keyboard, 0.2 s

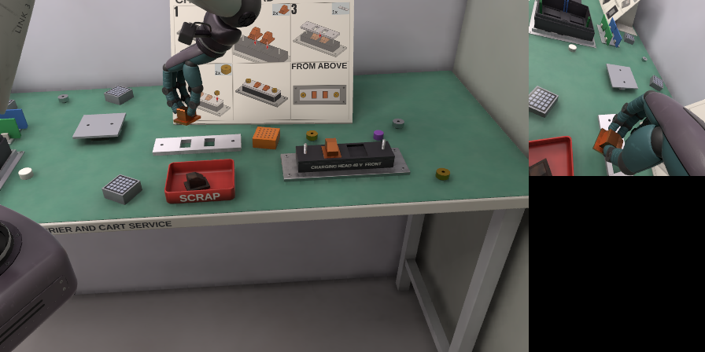R -173 444 839, -8 99 -14, -85 0 53, 17, tips 15 29 124, 21 62 125, 4 61 126, -13 55 122, -28 57 110. Base. Camera 572, -2 59 81, 100 4 0

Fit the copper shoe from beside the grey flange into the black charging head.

> d46 r1 s3 k1 e20 x15
